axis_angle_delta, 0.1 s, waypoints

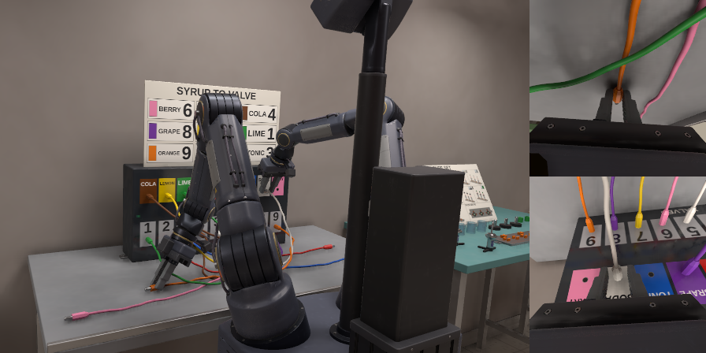R 616 -173 214, 53 0 -85, 0 100 1, 29. L 415 271 17, -8 52 -85, -99 -14 1, 14. Base. Camera -673 622 475, 85 -51 -14, -51 -86 5

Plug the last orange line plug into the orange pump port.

right position: -0.3 -0.1 0.5; rotation: -0.53 0.73 -0.43 0.5
left position: 0.0 -0.1 0.4; rotation: -0.04 -0.16 -0.99 0.5; gripper: 0.0
base: 0.0 0.0 0.0
